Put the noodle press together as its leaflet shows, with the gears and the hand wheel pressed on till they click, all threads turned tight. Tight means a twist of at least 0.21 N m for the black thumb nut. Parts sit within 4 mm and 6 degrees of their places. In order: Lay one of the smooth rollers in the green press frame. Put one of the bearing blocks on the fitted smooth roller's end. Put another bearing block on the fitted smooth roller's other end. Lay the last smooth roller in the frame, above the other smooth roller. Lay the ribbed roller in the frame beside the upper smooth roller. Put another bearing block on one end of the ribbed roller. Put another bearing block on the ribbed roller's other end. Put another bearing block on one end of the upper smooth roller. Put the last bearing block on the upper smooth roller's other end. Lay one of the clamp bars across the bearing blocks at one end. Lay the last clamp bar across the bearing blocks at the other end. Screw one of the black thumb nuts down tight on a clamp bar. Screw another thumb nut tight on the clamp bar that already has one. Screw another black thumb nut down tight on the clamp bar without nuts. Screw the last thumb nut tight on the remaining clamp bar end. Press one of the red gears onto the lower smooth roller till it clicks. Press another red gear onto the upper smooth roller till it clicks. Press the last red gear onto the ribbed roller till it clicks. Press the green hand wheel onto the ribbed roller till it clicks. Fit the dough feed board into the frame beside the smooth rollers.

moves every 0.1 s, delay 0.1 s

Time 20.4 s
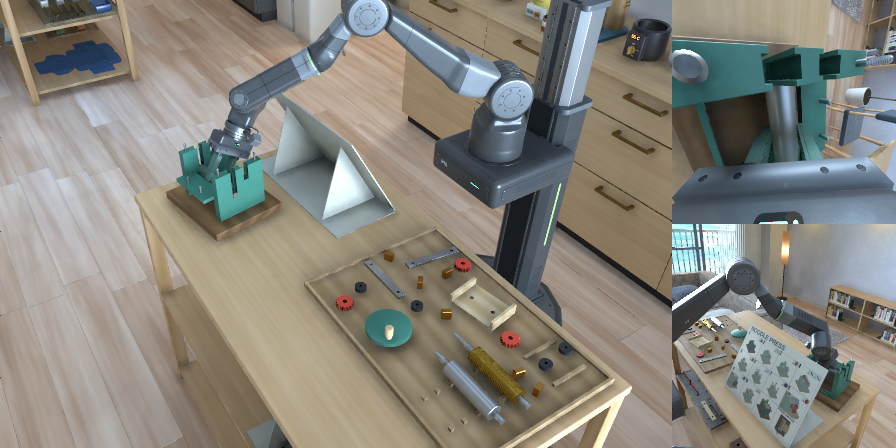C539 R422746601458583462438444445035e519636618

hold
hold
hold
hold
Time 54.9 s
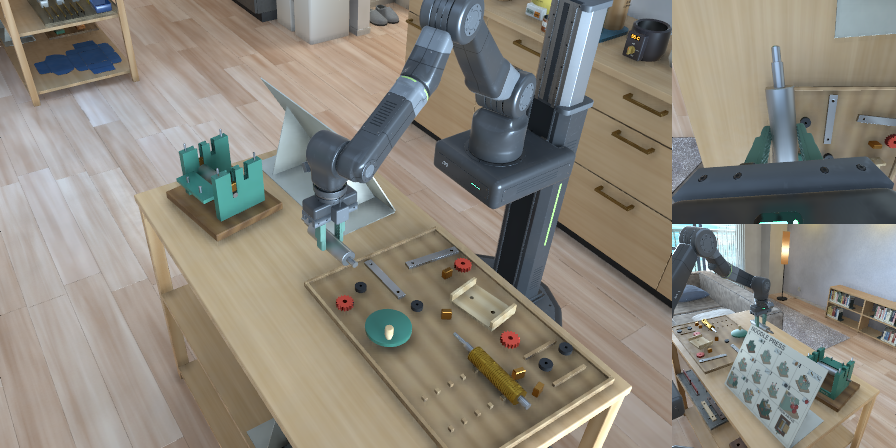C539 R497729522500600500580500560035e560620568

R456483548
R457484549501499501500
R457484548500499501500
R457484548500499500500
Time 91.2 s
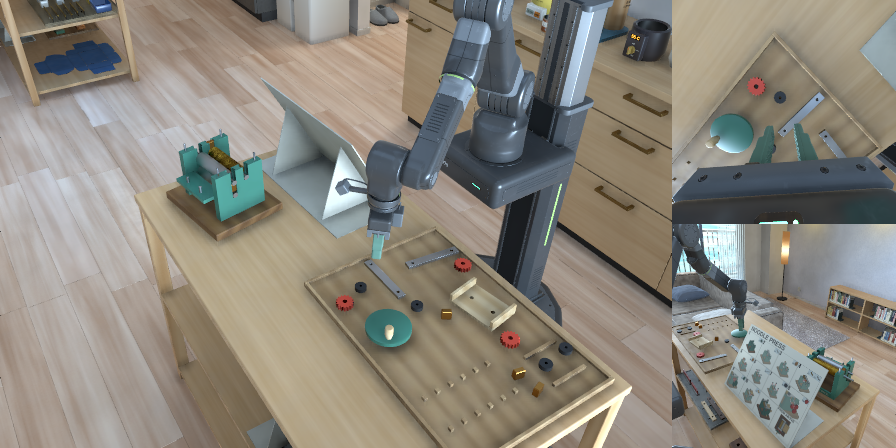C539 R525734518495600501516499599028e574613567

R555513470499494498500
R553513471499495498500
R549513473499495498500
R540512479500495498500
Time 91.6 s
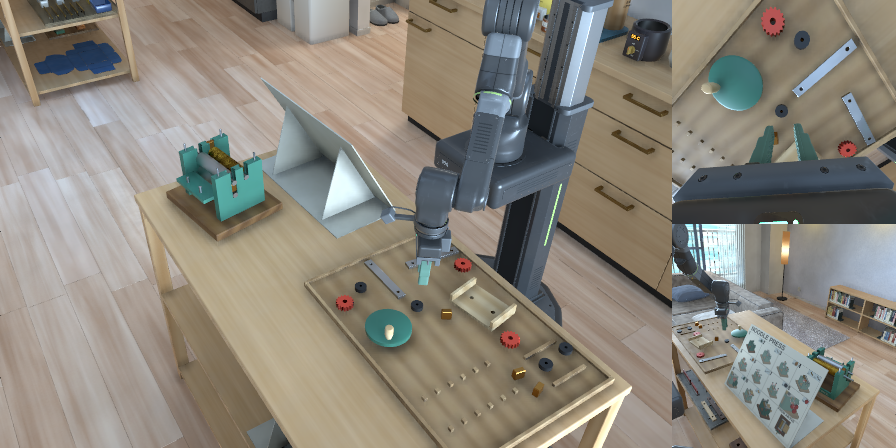C539 R549740505498600500508500600028e586615558

R529511485500497499500
R517509492
R508507497499499499500
R503504500
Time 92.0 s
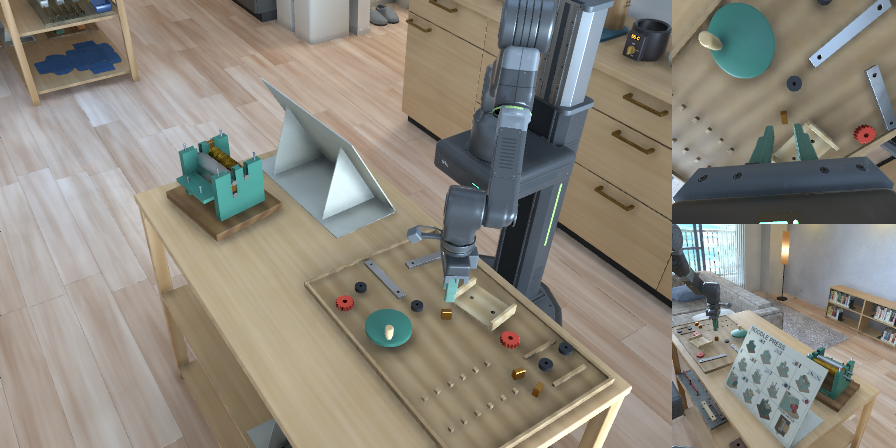C539 R562745497499600501503499600028e592619553

hold
hold
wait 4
R499499502
hold
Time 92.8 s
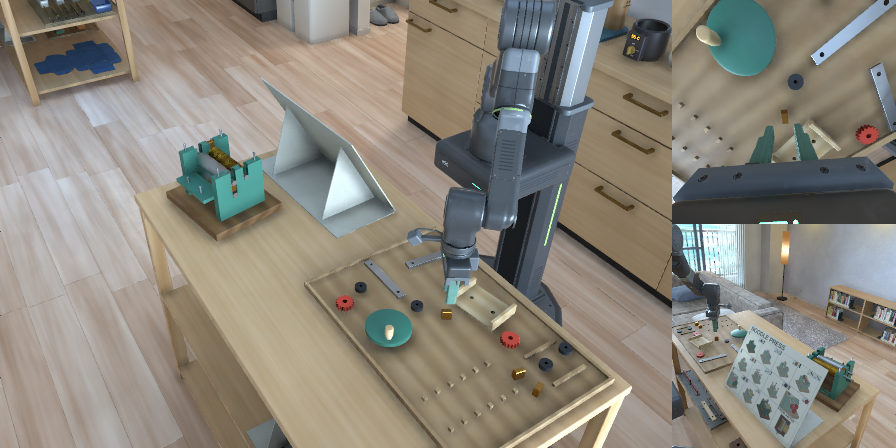C539 R563747497500600500502500600028e592619552

hold
hold
R501510502
R501521502
R501526502
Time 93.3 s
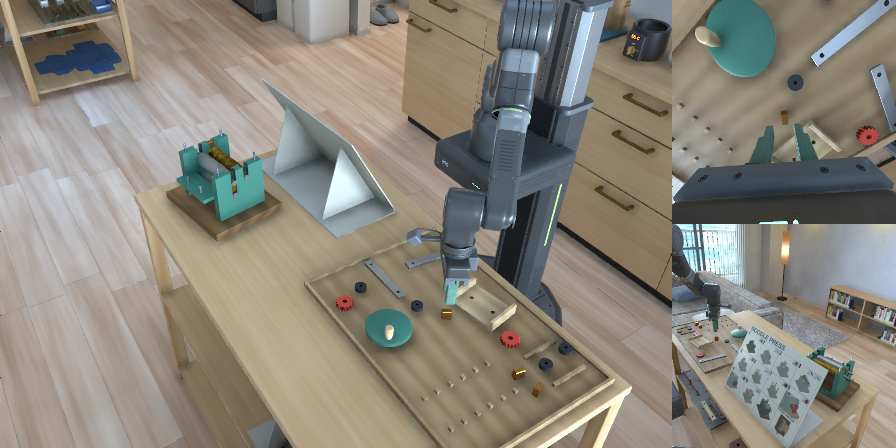C539 R563748497500600500502500600028e592620551

R501524502
R501519502
R500512502
R500505501
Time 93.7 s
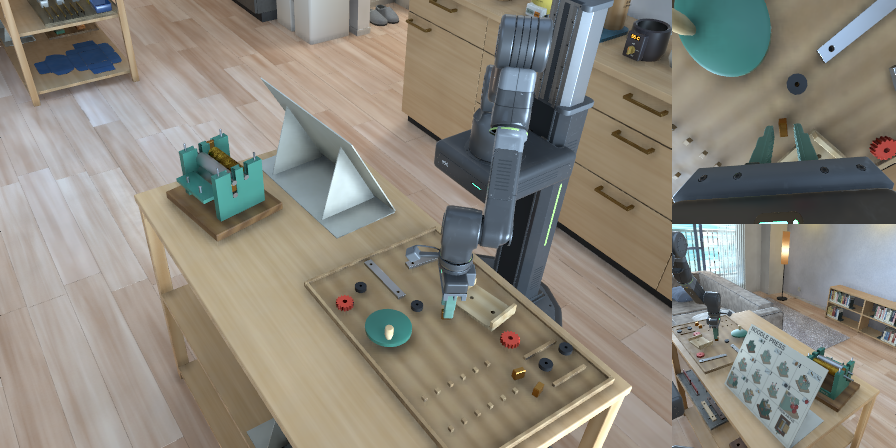C539 R563759498500600500502500600028e591626546

hold
hold
R500499501500500500472
hold
hold
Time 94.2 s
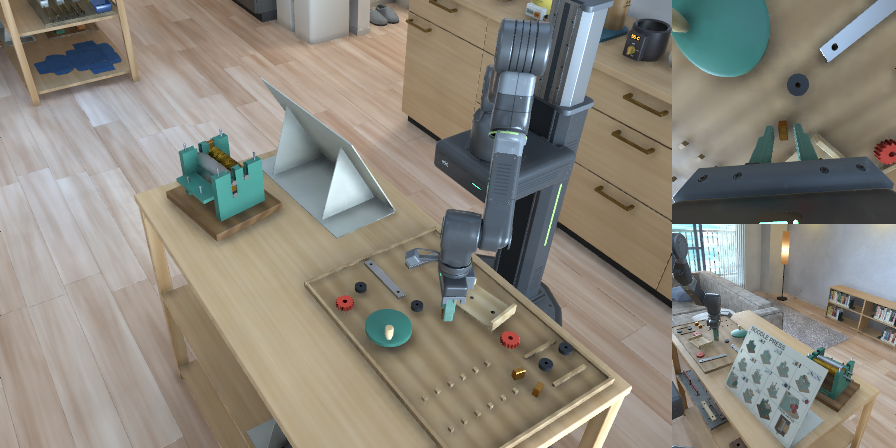C539 R563760497500600500502500600028e591627546

hold
hold
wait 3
R498487503
R493476507500499500500
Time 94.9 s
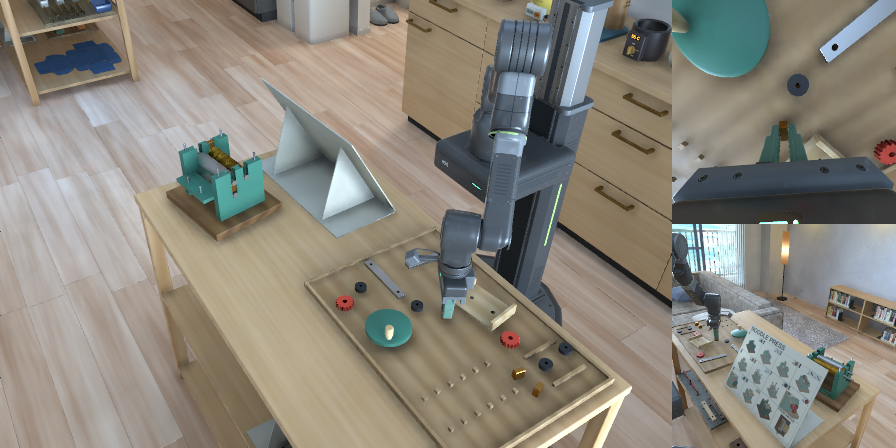C539 R563761497500600500502500600011e591628546

R480470518500496500500
R467471528500494500500
R459473534500493500500
R455478538500492500500
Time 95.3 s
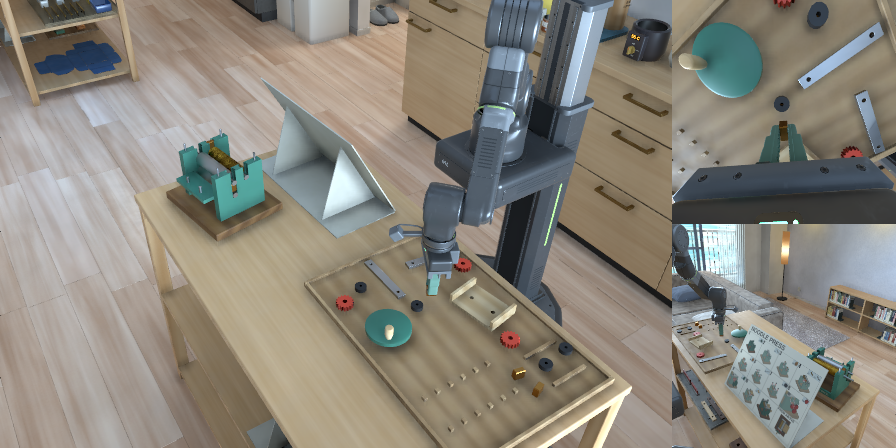C539 R552748506500600500496500600011e587619554

R453481540500491500500
R452482540501491501500
R451482540501491501500
R451482541500491500500
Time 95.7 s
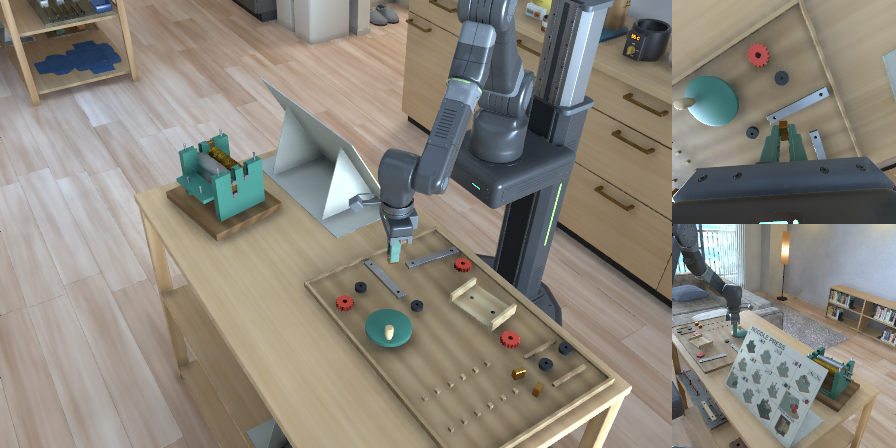C539 R531740523500600500482500598011e576613566

R451482541500491500500
R451482540500491501500
R451482539500491501500
R452483540501492500500
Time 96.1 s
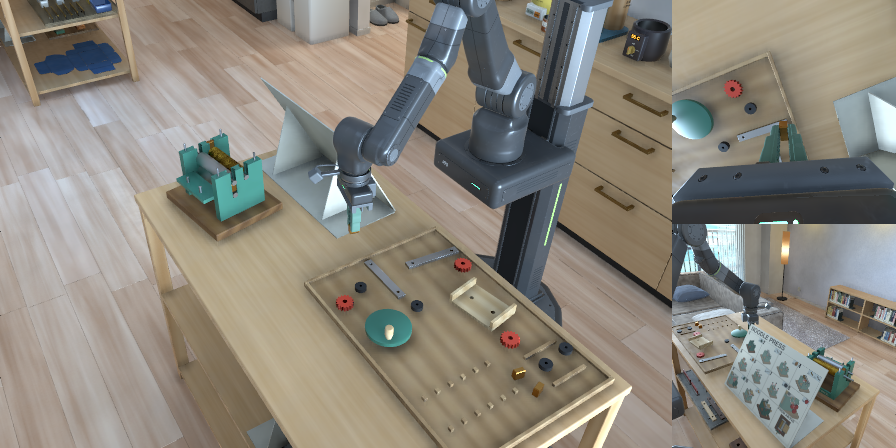C539 R509732540500600499469501595011e566610577

R451483540501492500500
R451482540500491501500
R452482541500491501500
R452482540501491500500
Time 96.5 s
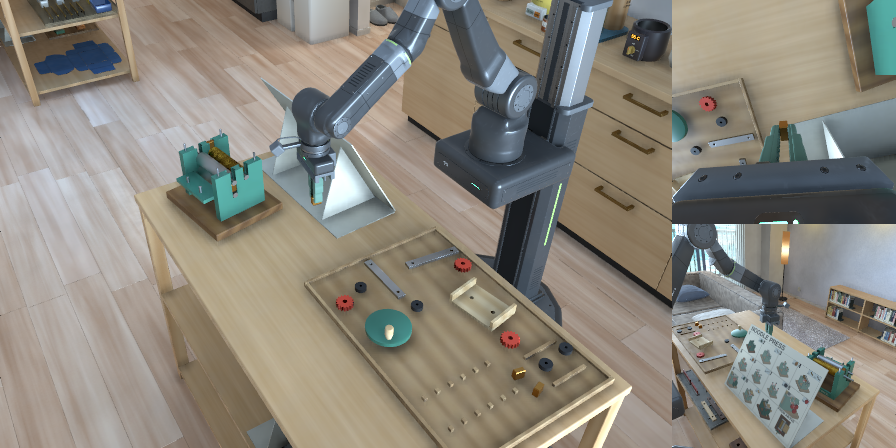C539 R488725557500600499456501590011e556610587

R452483540501491500500
R452483540500491501500
R452483540500492501500
R453484539500492501500
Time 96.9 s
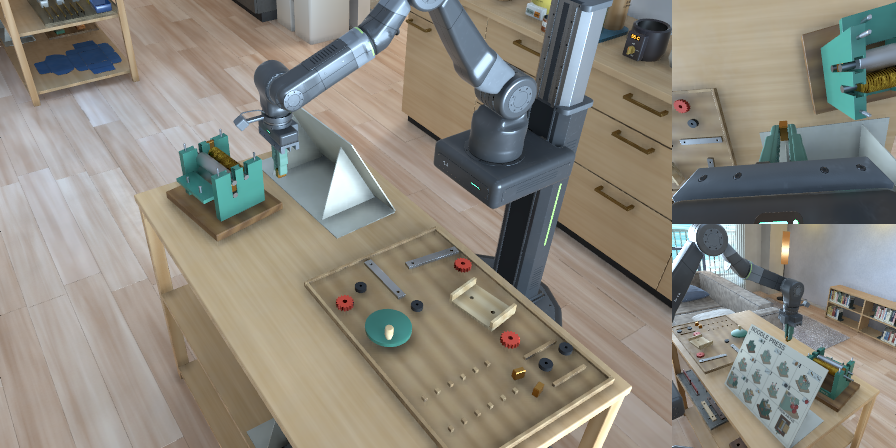C539 R466717575500600499444501583011e546613595

R454490537500492500500
R458497535500492500500
R469508526501494501500
R482516516501496501500
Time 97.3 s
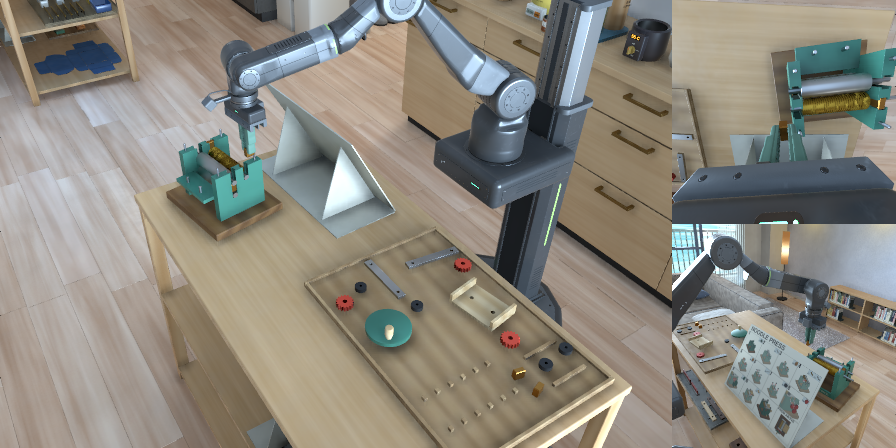C539 R447715590501600499435501576011e534622602

R493516506
R499511502
R501505500
hold
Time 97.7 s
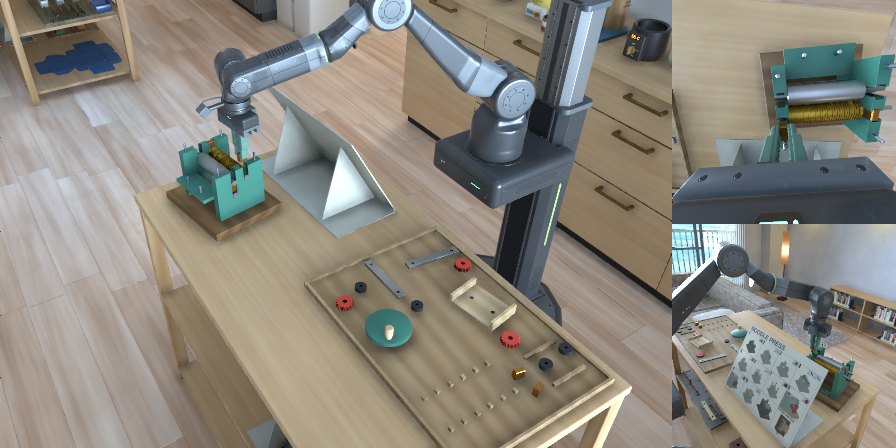C539 R443721593500600500433500574011e529627603

hold
R502499499
hold
hold
hold
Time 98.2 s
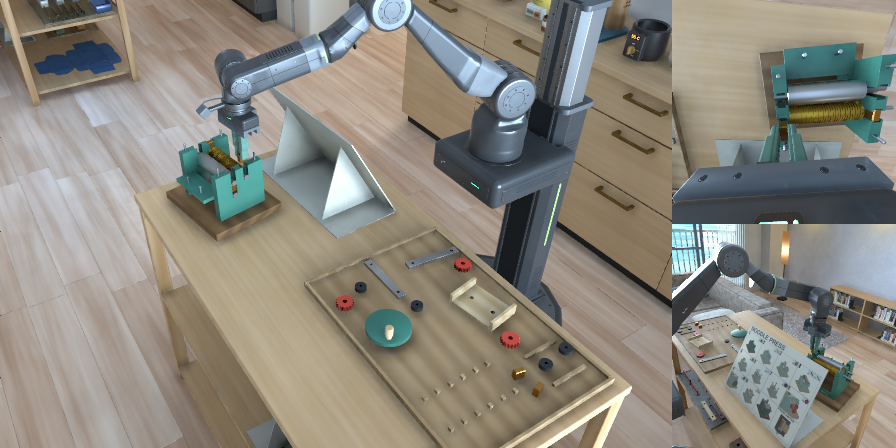C539 R443721593500600500433500574011e528627603

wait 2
R501499500
R501501500
R501503500500500501500
R501505499
R501504499500501501500
